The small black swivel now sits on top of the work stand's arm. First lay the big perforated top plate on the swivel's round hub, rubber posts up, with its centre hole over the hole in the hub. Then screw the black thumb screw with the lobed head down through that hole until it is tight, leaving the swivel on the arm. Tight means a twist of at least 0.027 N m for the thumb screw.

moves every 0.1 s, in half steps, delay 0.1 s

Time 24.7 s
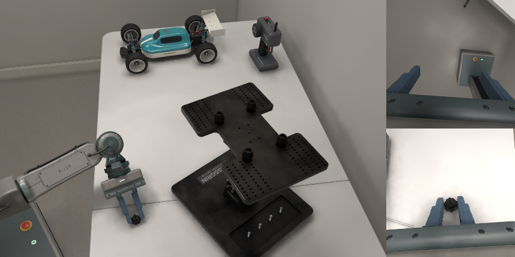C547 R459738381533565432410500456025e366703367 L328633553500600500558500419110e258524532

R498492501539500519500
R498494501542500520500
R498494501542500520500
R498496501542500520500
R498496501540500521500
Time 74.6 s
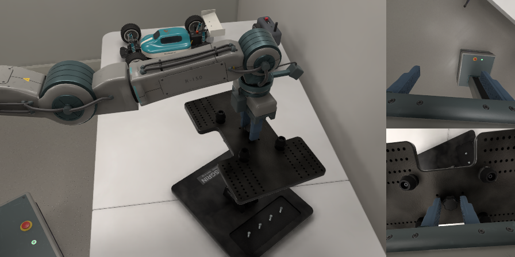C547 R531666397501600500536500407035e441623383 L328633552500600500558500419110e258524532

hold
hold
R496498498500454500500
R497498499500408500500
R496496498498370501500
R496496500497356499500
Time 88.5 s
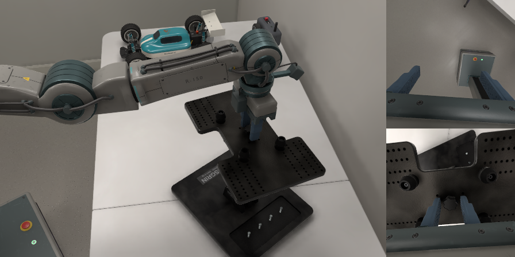C547 R531666397501600501536500407035e441622383 L328633552500600500558500419110e258524532

R495496499497406499500
R496498500497368499500
R496498500498356501500
R497498499498352501500
R496496498498350501500
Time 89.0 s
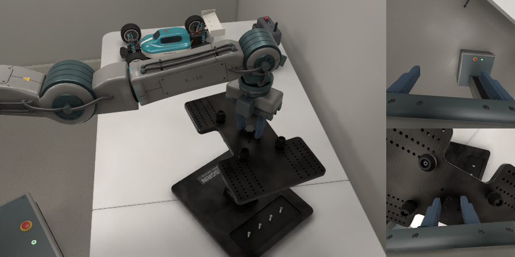C547 R531667397501600500587499451035e441623383 L328633552500600500558500419110e258524532

R496496498500350500500
R495496499500350500500
R495496499500350500500
R496496500497350499500
R496496500497350499500
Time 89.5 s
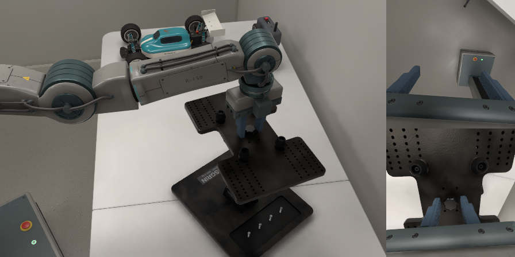C547 R531666397501600500586499550035e441622383 L328633552500600500558500419110e258524532

R496496500497350499500
R495498499498348501500
R495498499498348501500
R496498498498350501500
R496496498500350500500
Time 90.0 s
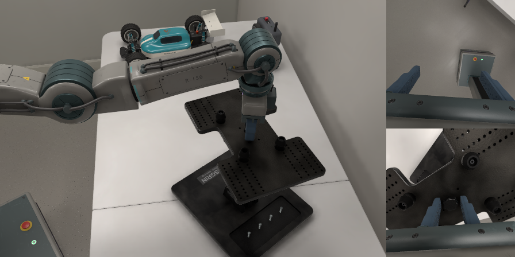C547 R531667397501600500499500600035e441622383 L328633552500600500558500419110e258524532

R496496498500350500500
R495496499499350498500
R496496500497350499500
R496496500497350499500
R496496500497350499500
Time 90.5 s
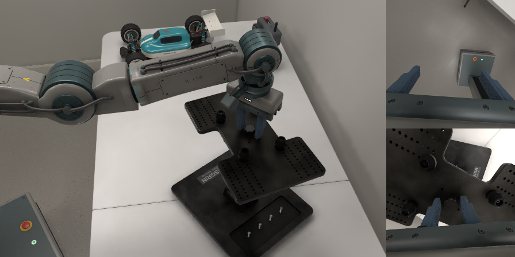C547 R531666397501600500413501550035e441623383 L328633552500600500558500419110e258524532

R495496499498350501500
R495498499498350501500
R496498498498350501500
R497496499499348498500
R497496499499348498497
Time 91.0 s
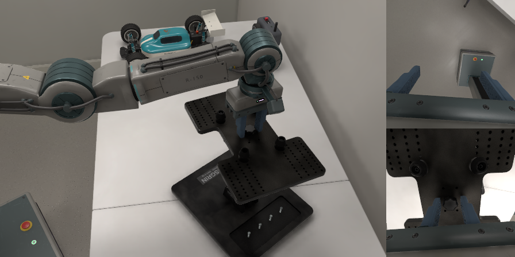C547 R531667397500600500413500450035e441622383 L328633552500600500558500419110e258524532

R495496499499350498500
R495498499498358501500
R495498499498394501500
R495498499500444500497
R496496500502520499500
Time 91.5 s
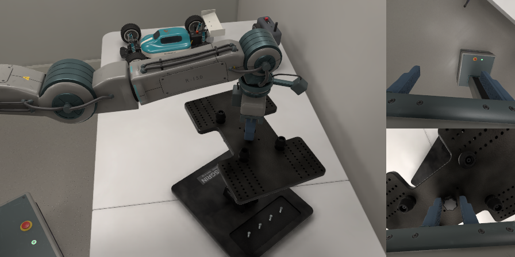C547 R531667397501600500488500401029e441622383 L328633552500600500558500419110e258524532

R497496499502582499497
R496496498502626499500
R496496498502644499497
R496496498502648499500
R496496498503650501500
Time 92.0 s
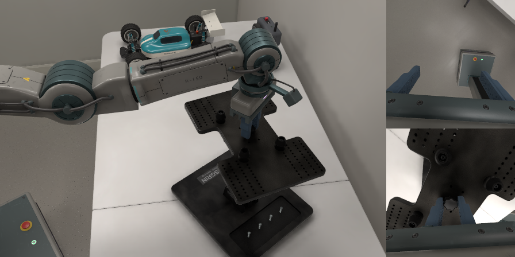C547 R531666397501600500433501426026e441623383 L328633552500600500558500419110e258524532

R496496498503650501500
R495496499502650499500
R495496499502650499500
R495496499502650499500
R495496499502650499500
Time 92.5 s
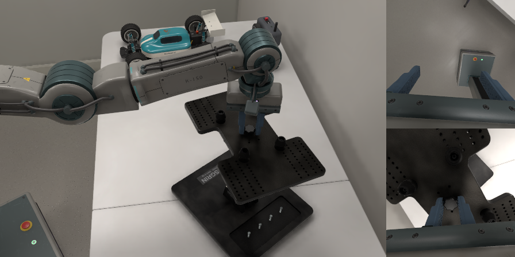C547 R531666397501600500402501521026e441623383 L328633552500600500558500419110e258524532

R495496499502650499500
R495496499502650499500
R497496499502652499500
R497496499502652499500
R495496499502650499500
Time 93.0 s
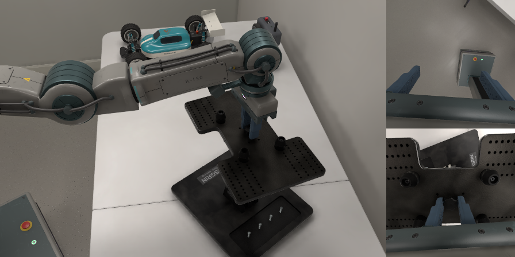C547 R531667397501600500469500595026e441623383 L328633552500600500558500419110e257524532

R495496499502650499500
R495496499502650499500
R495496499502650499500
R495496499502650499500
R496496500503650498500
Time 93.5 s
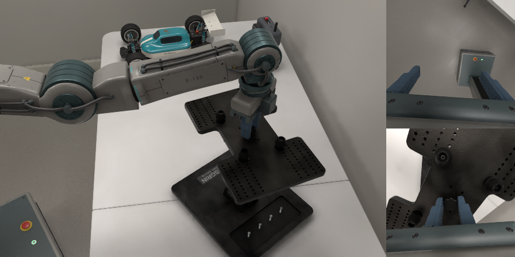C547 R531667397501600499567500575026e441623383 L328633552500600500558500419110e257524532

R496496500503650498500
R496496500502650499500
R497496499502650499500
R497496499502652499500
R497496499502652499500
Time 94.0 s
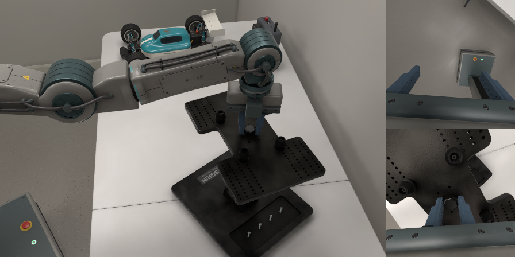C547 R531667397500600500598500480026e441622383 L328633552500600500558500419110e257524532

R497496499502650499500
R495496499502642499509
R495496499501606497500
R495496499501564497500
hold
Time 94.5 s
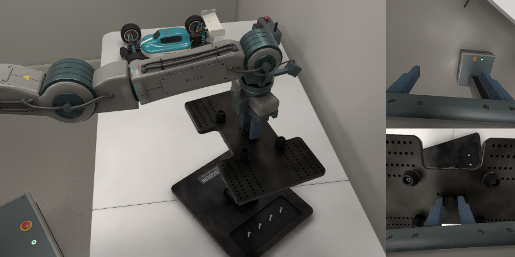C547 R531667397501600500542500409026e441622383 L328633552500600500558500419110e257524532

hold
hold
hold
R497498499
hold
hold
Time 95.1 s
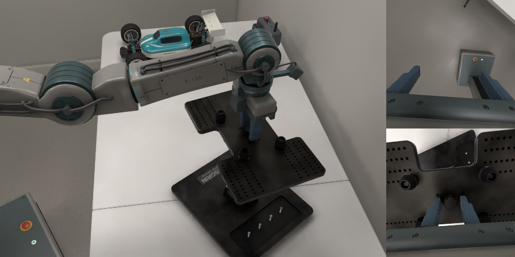C547 R531666397501600500536500407035e441623383 L328633552500600500558500419110e258524532

hold
R495496499500454500500
R495496499498406501500
R495496499498368501500
R497496499498356501500
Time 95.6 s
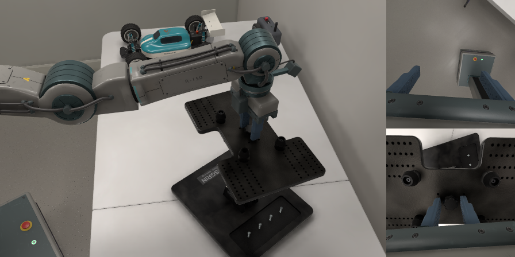C547 R531666397501600500553499415035e441623383 L328633552500600500558500419110e258524532

R497496499500352500500
R497496499499350498500
R495496499499350498500
R495498499497350499500
R495496499498350501500
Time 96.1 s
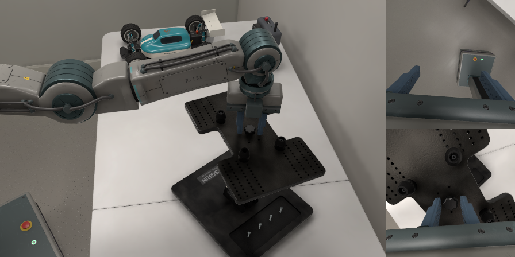C547 R531666397501600500600499501035e441623383 L328633552500600500558500419110e258524532

R495498499498350501500
R496496500498350501500
R496496500498350501500
R496496500497350499500
R495496499499348498500
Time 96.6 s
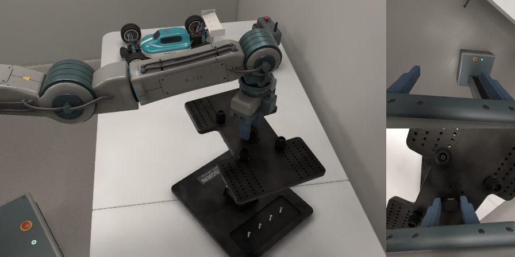C547 R531666397501600500550500587035e441622383 L328633552500600500558500419110e258524532

R496498498499348498500
R496498498498350501500
R496498498498350501500
R496496500498350501500
R496496500497350499500
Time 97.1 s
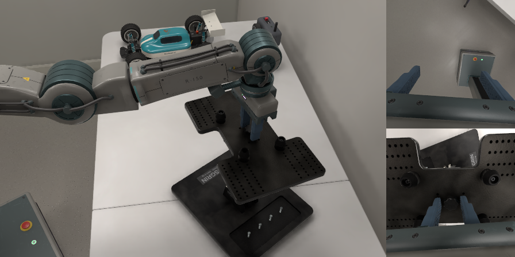C547 R531667397501600500450500587035e441622383 L328633552500600500558500419110e258524532

R496496500497350499500
R495496499497350499500
R495496499498350501500
R496496498500350500500
R496496498500350500500
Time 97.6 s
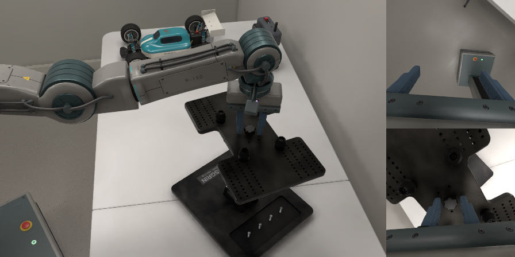C547 R531666397501600500400501500035e441622383 L328633552500600500558500419110e258524532

R496496498499350498500
R496498500497348499497
R496498500497348499500
R496498500498356501500
R495496499500394500500
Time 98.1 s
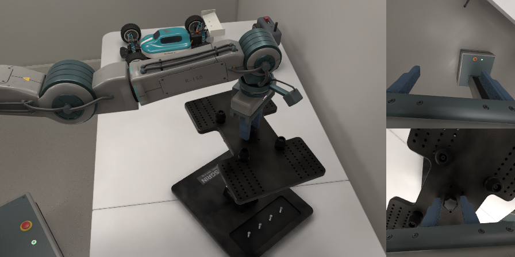C547 R531666397501600500450500413035e441622383 L328633552500600500558500419110e258524532

R495496499500446500497
R496496498500520500500
R496498498502582499497
R496496500502624499500
R496496500502644499497
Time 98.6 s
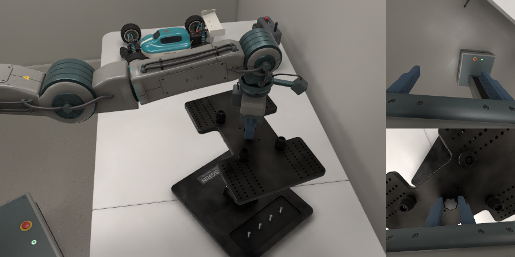C547 R531666397501600500476500403026e441622383 L328633552500600500558500419110e258524532

R496496500502650499500
R496496500502650499500
R495496499502650499500
R495496499503650501500
R496496500502650499500
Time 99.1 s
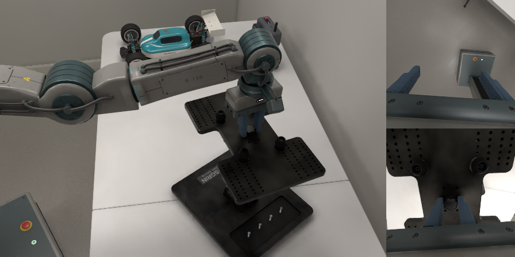C547 R531666397501600500405501469025e441623383 L328633552500600500558500419110e258524532

R496496500502650499500
R496496500502650499500
R496496500503650498500
R496496500502650499500
R495496499502650499500
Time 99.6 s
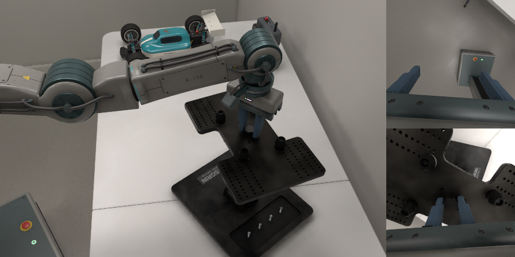C547 R531666397501600500426501567025e441622383 L328633552500600500558500419110e257524532

R495496499502652499500
R495496499502652499500
R495496499502650499500
R496496500502650499500
R496496500502650499500
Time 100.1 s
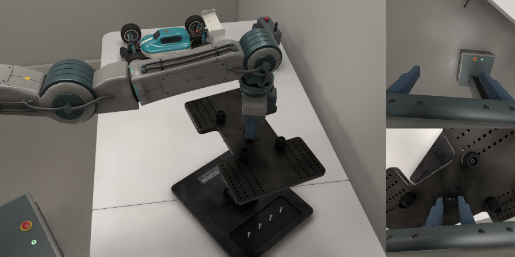C547 R531667397501600500521500598025e441622383 L328633552500600500558500419110e257524532

R496496500502650499500
R496496500502650499500
R496496500502650499500
R496496500503650498500
R496496500503650498500
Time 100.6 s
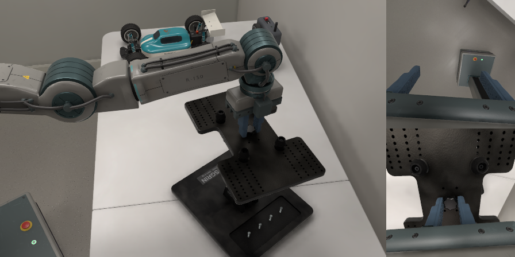C547 R531667397500600500595500532025e441621383 L328633552500600500558500419110e258524532

R496496500502650499500
R497496499502652499500
R497496499502652499500
R497496499501644497510
R497496499501606497500
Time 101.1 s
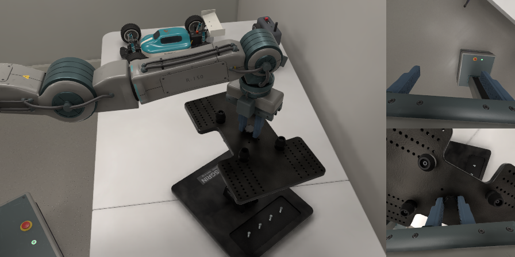C547 R531667397500600500575500434025e441621383 L328633552500600500558500419110e258524532

R497496499501562497500
hold
hold
R495496499500502500500
hold
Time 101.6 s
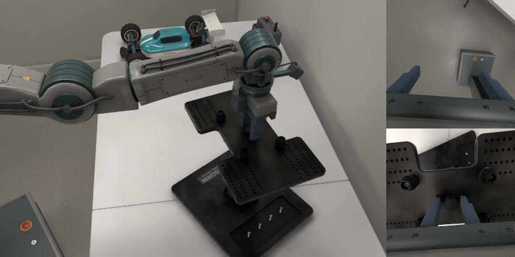C547 R531666397501600500536500407035e441622383 L328633552500600500558500419110e258524532

hold
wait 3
R497498499500454500500
R496498500497408499500
R496498500497368499500
R496496500497356499500
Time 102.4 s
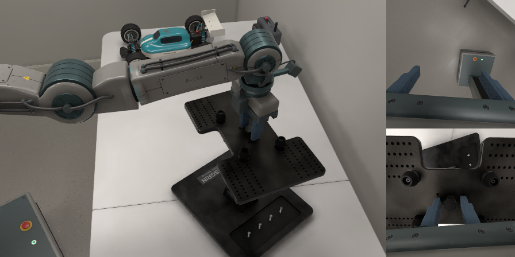C547 R531667397501600500553500415035e441622383 L328633552500600500558500419110e258524532

R496496498498352501500
R496496498498350501500
R495496499500350500500
R495496499500350500500
R495498499500350500500
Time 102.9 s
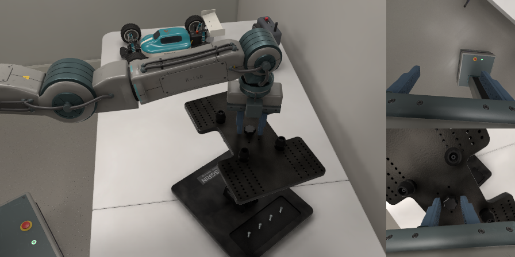C547 R531666397501600500600499500035e441622383 L328633552500600500558500419110e258524532

R495498499498350501500
R495498499497348499500
R496496500497348499500
R496496500497350499500
R497496499498350501500
